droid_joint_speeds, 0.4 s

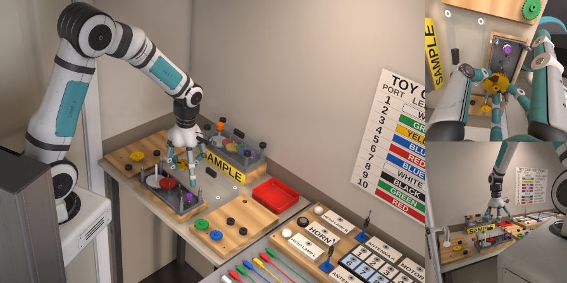R joints 19 17 120 0 44 -136, 484 -140 943, 0 0 -100, -46 89 0, 41, tips 0 -28 146, 97 -31 142, 16 23 146, -17 24 146, -100 -32 140. Torso joints 667. Base. Camera -640 -737 1928, 75 34 -58, 45 -89 7

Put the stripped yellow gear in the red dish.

[0.27, 0.34, -0.65, -0.01, 0.29, 1.32, 0.83, 0.000, 0.000, 0.000, -0.010, 0.000, 0.004, 0.000, 0.000, 0.000, 0.002, -0.002, 0.000, 0.000, 0.000, 0.000, 0.000, 0.000, 0.000, 0.000]
